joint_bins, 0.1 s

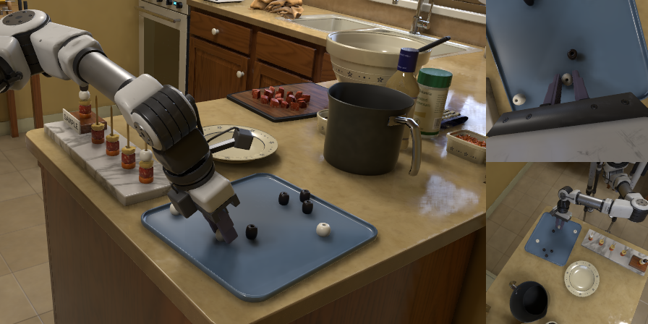R joints -36 107 83 130 100 83 -90, 650 -199 24, 47 -6 -88, -13 -99 0, 22. Torso joints 565. Camera 142 -720 466, 66 63 -41, 71 -70 7

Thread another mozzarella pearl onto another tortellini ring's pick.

128 128 128 128 128 128 128 45 128
